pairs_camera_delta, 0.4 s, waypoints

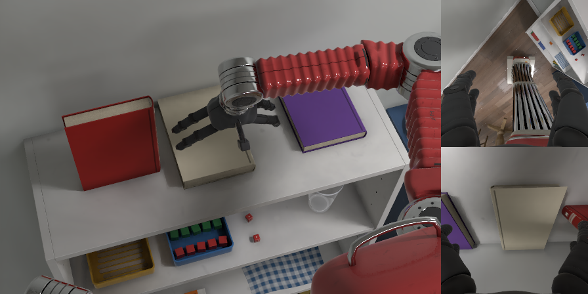R 12 -38 1436, -10 32 94, -96 24 -18, 126, tips 19 -101 127, 18 103 128, -18 101 129, -18 -102 129. L -202 326 1048, -1 54 84, 47 -74 48, 126, tips 18 74 147, 18 -74 147, -18 -74 147, -18 74 147. Camera 1292, 1 -54 -84

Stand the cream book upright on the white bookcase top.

R: position x=-20 y=-34 z=+43 rotation rx=-14.2 ry=+3.4 rz=-2.6 thumb thumb_x=+0 thumb_y=+0 thumb_z=+0 index index_x=+0 index_y=+0 index_z=+0 middle middle_x=+0 middle_y=+1 middle_z=-1 ring ring_x=+0 ring_y=-1 ring_z=-1
